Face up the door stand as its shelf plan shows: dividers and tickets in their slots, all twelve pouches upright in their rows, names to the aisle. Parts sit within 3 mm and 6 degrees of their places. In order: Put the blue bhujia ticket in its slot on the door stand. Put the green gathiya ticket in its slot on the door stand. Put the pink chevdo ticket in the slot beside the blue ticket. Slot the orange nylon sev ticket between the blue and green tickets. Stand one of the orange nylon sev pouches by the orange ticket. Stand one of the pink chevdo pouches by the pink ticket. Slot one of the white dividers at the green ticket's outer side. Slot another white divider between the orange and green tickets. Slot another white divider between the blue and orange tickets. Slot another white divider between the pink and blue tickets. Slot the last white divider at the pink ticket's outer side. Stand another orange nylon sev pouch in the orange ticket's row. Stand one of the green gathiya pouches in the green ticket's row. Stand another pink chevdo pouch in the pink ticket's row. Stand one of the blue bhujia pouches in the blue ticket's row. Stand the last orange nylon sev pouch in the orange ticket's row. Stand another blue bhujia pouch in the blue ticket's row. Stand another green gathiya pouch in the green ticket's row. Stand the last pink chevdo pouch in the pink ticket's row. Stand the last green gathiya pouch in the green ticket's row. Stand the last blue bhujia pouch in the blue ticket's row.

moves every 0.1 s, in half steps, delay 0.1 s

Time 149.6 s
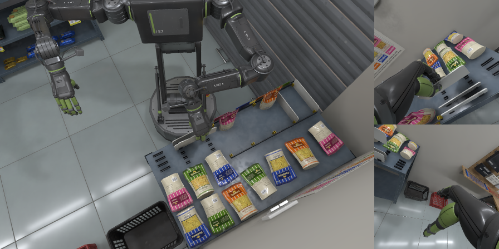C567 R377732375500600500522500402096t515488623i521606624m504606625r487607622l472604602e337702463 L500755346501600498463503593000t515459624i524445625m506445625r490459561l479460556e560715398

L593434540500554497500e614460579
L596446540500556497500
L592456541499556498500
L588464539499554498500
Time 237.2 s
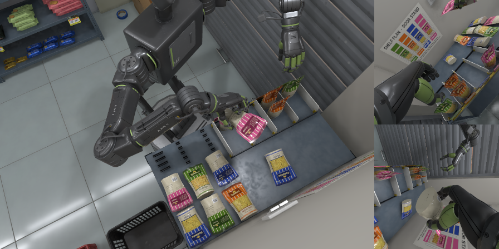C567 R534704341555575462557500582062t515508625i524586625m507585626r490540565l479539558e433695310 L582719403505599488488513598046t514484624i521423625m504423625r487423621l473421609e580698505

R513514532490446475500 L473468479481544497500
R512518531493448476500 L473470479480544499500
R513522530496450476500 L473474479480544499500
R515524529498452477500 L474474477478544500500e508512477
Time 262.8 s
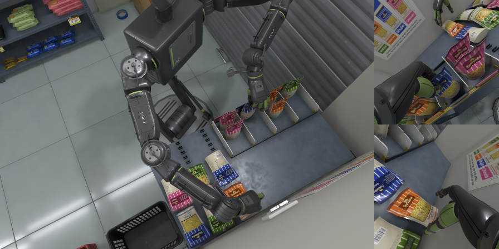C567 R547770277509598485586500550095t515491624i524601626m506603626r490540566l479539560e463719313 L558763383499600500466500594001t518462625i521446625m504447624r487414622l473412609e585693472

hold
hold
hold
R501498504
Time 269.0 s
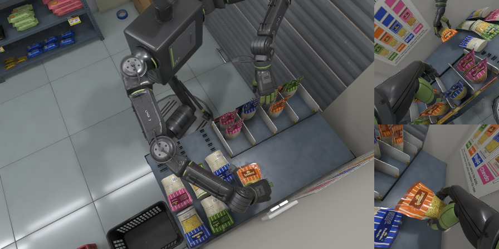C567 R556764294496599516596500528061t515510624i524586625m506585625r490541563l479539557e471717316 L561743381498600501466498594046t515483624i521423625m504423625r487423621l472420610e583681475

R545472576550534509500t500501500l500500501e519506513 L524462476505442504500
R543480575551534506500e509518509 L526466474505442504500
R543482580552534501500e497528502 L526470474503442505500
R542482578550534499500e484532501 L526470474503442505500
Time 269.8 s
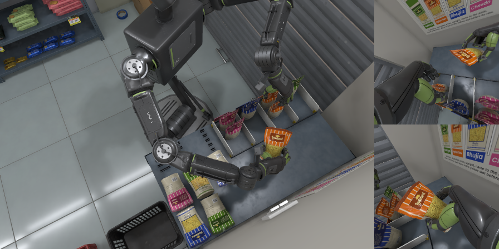C567 R576754330518559578597500478061t515510624i524586625m506584625r490541564l479539558e472725318 L573730369488599501407488534046t515483624i521423625m504423625r487423621l472420610e574669454

R534494574544530486500 L526478477499442506500
R529494563536526485500 L526480477499442506500e472496446
R523498550528520488500 L526482477499440506500e471502445
R515498536519514492500 L526484477496442505500e471506445
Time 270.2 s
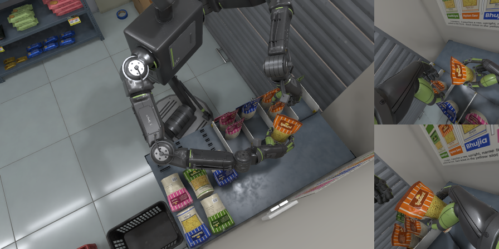C567 R584752345540531586591500458061t515510624i524586625m506584625r490540565l478539559e467736320 L579725364484599495402484491046t515483624i521423625m504423625r487423621l472420610e569668443

R507500520508508494500 L524488476496442505500
L524488476496444505500
R498500501502500499500 L520492479497450502500
L517496483497456502500e476532451
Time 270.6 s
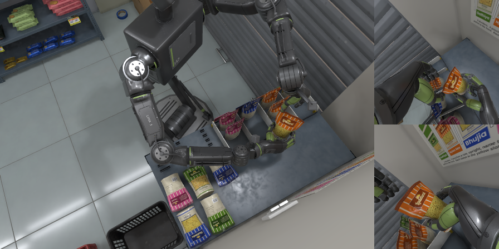C567 R586752348545525586588500453061t515510624i524586625m506584625r490540565l478539559e467740322 L585722358484598485416479451046t515483624i521423625m504423625r487423621l472420610e563671430

L511504488497468502500e484534463
L506510491497478500500e489528474
L502508496499488498500
hold
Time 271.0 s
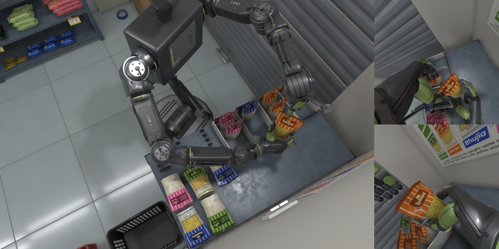C567 R586752348545524586588500453061t515510624i524586625m506584625r490540565l478539559e467740322 L587723354487597481428477434046t515483624i521423625m504423625r487423621l472420610e558677422

hold
hold
hold
hold
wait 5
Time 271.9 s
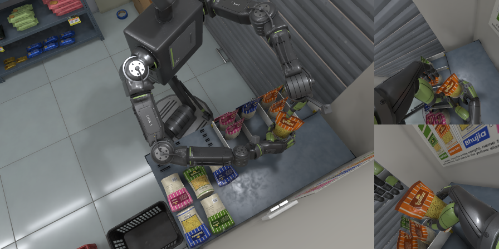C567 R586752348545524586588500453061t515510624i524586625m506584625r490540565l478539559e467740322 L587724354487597481429477433046t515483624i521423625m504423625r487423621l472420610e558677421

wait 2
L506504501503498500500t500508500i500492500m500492500r500491500l501492500
L510510500507494503500
L509514499508492501500
L504514499507494500500
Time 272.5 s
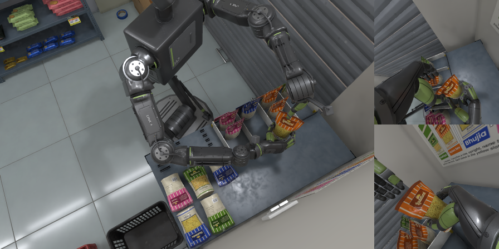C567 R586752348545524586588500453061t515510624i524586625m506584625r490540565l478539559e467740322 L588725354487598483430478432057t514489624i521417625m504417625r487416621l472413610e556679419

L496526498
L491540494
L490550492
L489554491e505540489
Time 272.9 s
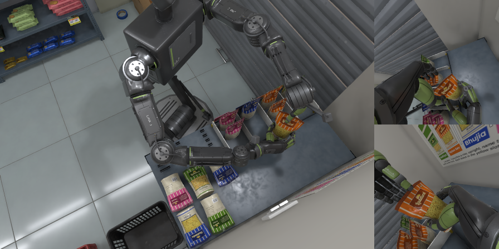C567 R586752348545524586588500453061t515510624i524586625m506584625r490540565l478539559e467740322 L588730353487598485432481429061t514491624i521415625m504415625r487414621l473412610e553684415

L489544491e502540489
L491532494e498524494
L494516499
hold
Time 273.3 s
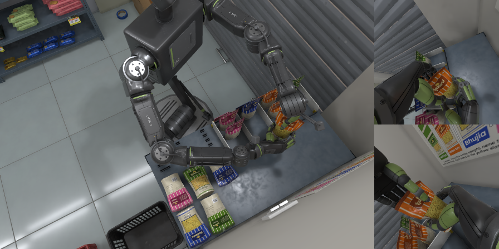C567 R586752348545524586588500453061t515510624i524586625m506584625r490540565l478539559e467740322 L586740350487598485432481429061t514491624i521415625m504415625r487414621l473412610e554691413

hold
hold
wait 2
L499498506
hold
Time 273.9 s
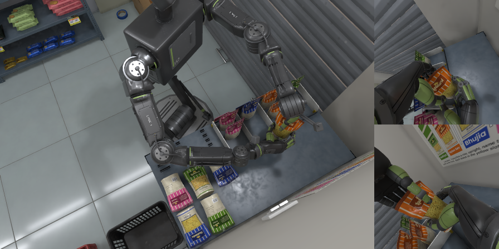C567 R586752348545524586588500453061t515510624i524586625m506584625r490540565l478539559e467740322 L586741350487598485432481429061t514491624i521415625m504415625r487414621l473412610e554691413

hold
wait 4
Lt502491500i500507500m500507500
Lt503480501i501507502m500507502
Lt502483501i502506501m499506502
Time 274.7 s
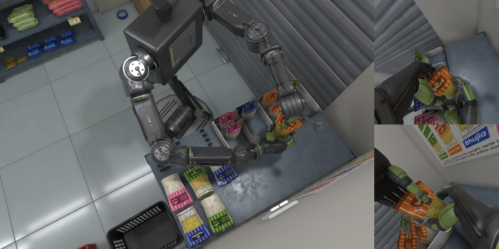C567 R586752348545524586588500453061t515510624i524586625m506584625r490540565l478539559e467740322 L586741351487598485432480429058t515489624i521417625m504417625r487414621l473412610e554691414

Lt502483500i502506501m499507502
Lt502484499i501506501m500508501
Li500506501m500509500
Li499507500m500510499
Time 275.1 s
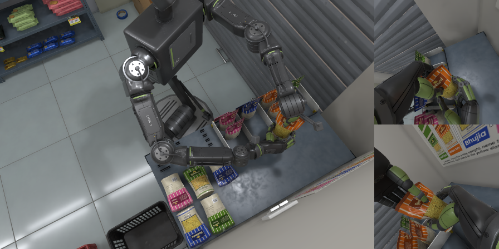C567 R586752348545524586588500453061t515510624i524586625m506584625r490540565l478539559e467740322 L586741351487598485432480429026t518466625i523425627m503427628r487414621l473412610e554691414

Li499509499m500510498
R500498503 Li499510499m501510498
Li499509499m501510497
Li499509498m501510497
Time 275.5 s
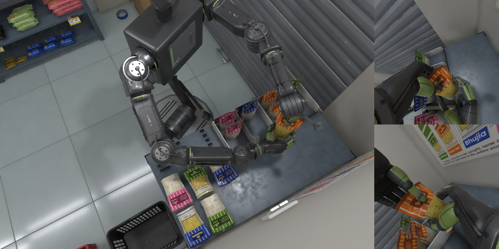C567 R586752348545524586588500453061t515510624i524586625m506584625r490540565l478539559e467740322 L586741351487598485432481429011t519462625i522434627m503438626r487414621l473412610e554691414

Lt500497499i499510498
Li499510498m500504499
hold
hold
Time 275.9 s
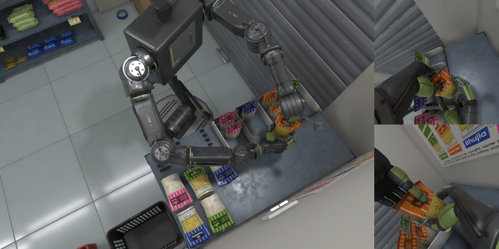C567 R586751348545524586588500453061t515510624i524586625m506584625r490540565l478539559e467740322 L586741351487598485432481429004t518463625i521443626m504446624r487414621l473412610e554691414

Rt500499500i500501500m500501500
Rt500493501i500507501m500507500
R500500503t500485500i500513500m500515500r500500501
Rt500484500i500513500m500516500
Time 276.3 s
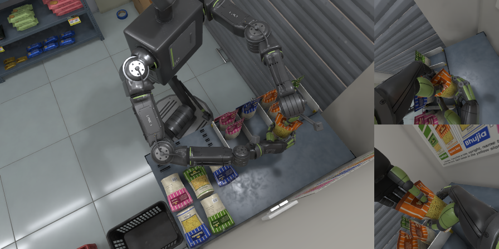C567 R586751348545524586588500453066t515507625i524589626m506586626r490540565l478539559e467740322 L586741351487598485432481429003t518463625i521445626m504446624r487414621l473412610e554691414

hold
hold
hold
hold
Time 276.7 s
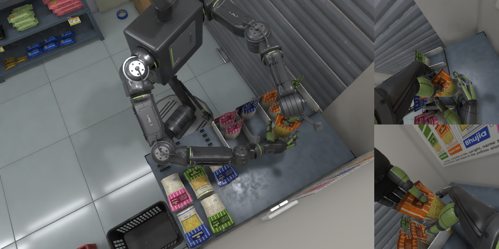C567 R586752348545524586588500453095t515492624i524602626m506602626r490540566l478539559e467740322 L586741351487598485432481429003t518463625i521445625m504447624r487414621l473412610e554691414

R494498495
R485494479
R475490464
R471488455e475488486
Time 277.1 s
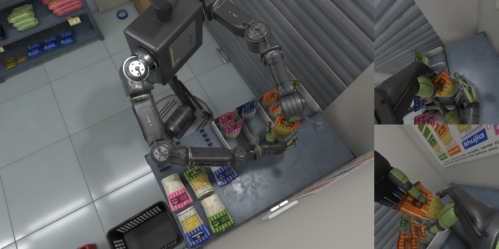C567 R585751346545524586588500453096t515491624i524602626m506602626r490540566l478539559e465740322 L586741351487598485432480429002t518463625i521445625m504447624r487414621l473412610e554691414

R470486460496500501500 L498496501500502500500
R473486475489498505500 L502486499500510500500
R468484488482494510500 L503480498502520499500
R457478494471490515500 L507482503502528499500
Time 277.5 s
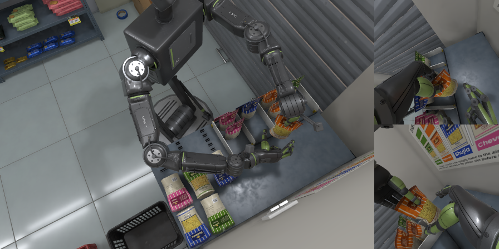C567 R579749338545528585589500454096t515491624i524602626m506602626r490540566l478539559e460736318 L586739350487598486430481431002t518463625i521445625m504447624r487414621l473412610e554690414

R445474495461488517500 L509486509502538496500
R434468493453486520500 L512490514502548496500
R427466493447484522500 L511492516502554496500e550494551
R424466492444484522500 L513496518502556496500
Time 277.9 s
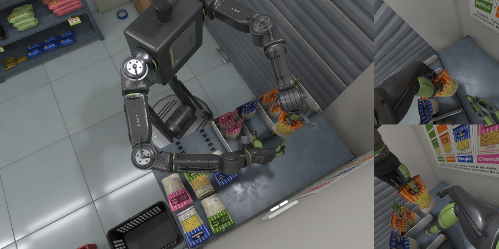C567 R567744335533555577592499461096t515491624i524602626m506602626r490540566l478539559e452721311 L588736351486599492413483453002t518463625i521445625m504447624r487414621l473412610e560687419

R422468493443484520500 L514498520501558494500
R423468495444484517500 L512500521501558494500
R424468497444484517500e463446499 L512502521499558496500
R426470495443484516500e464448501 L513504522499558496500
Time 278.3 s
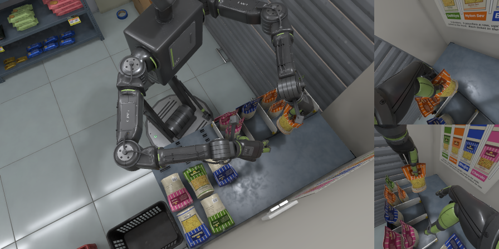C567 R549739332516586549596499472096t515491624i524602626m506602626r490540566l478539559e442707309 L591736355488599499401488494002t519463625i521445625m504447624r487414621l473412610e570686432

R430472498446484513500 L512506524498558494500
R437478500452486512500 L512506524498558494500
R448482499462490509500 L510508525497558495500e530508564
R463488499473492507500 L513512525498560497500e527512567
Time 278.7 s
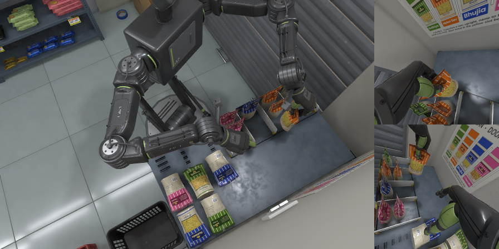C567 R534733329504599513598499482096t515491624i524602626m506602626r490540566l478539559e435698309 L594737360492600503408492537002t519463625i521445625m504447624r487414621l473412610e578687445

R478492500483494504500 L511514526498560497500e523518562
L511516526495558496500e521524561
L510516525495556496500
L509520523496552498500
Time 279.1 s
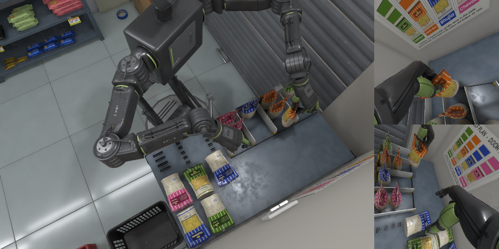C567 R528732328501600499599499486096t515491624i524602626m506602626r490540566l478539559e432696309 L597740365497600503433496574002t519463625i521445625m504447624r487414621l473412610e583691459

L505524521496544498500
L503528518496536498500
L499536516497526500500
L496544512
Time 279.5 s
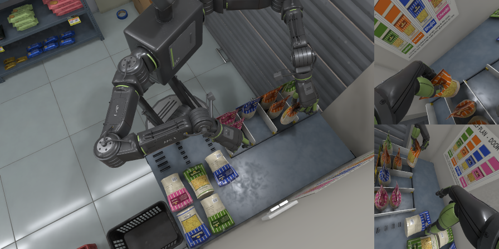C567 R529732328500600499599499486096t515491624i524602626m506602626r490540566l478539559e432696309 L598745369500600501461499592002t519463625i521445625m504447624r487414621l473412610e585697468

L495552511500504500500
L494558509e501520509
L496554508
L496542508
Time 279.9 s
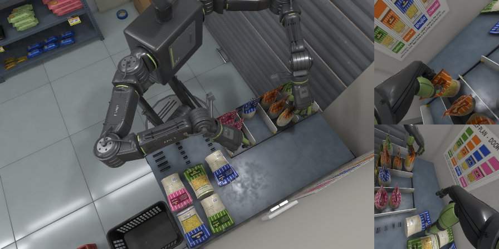C567 R529732328500600499599499486096t515491624i524602626m506602626r490540566l478539559e432696309 L598756371500600500467500594002t519463625i521445625m504447624r487414621l473412610e586703470

L497530507
L498512504
hold
hold
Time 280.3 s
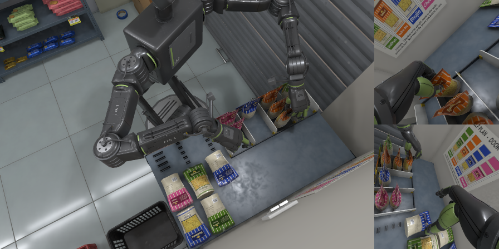C567 R529732328500600499599499486096t515491624i524602626m506602626r490540566l478539559e432696309 L597763372500600500467500594002t519463625i521445625m504447624r487414621l473412610e586705471

hold
hold
hold
hold
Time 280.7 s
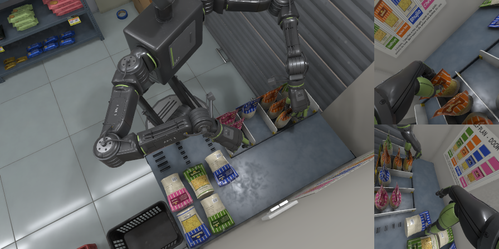C567 R529732328500600499599499486096t515491624i524602626m506602626r490540566l478539559e432696309 L597763372500600500467500594002t519463625i521445625m504447624r487414621l473412610e586705471

hold
hold
hold
hold
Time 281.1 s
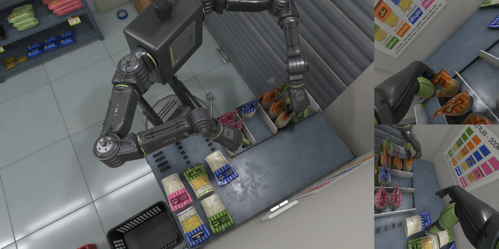C567 R529732328500600499599499486096t515491624i524602626m506602626r490540566l478539559e432696309 L597763372500600500467500594002t519463625i521445625m504447624r487414621l473412610e586705471

hold
hold
L498502501500504500500
L498504504500510500500
L498506504500514500500
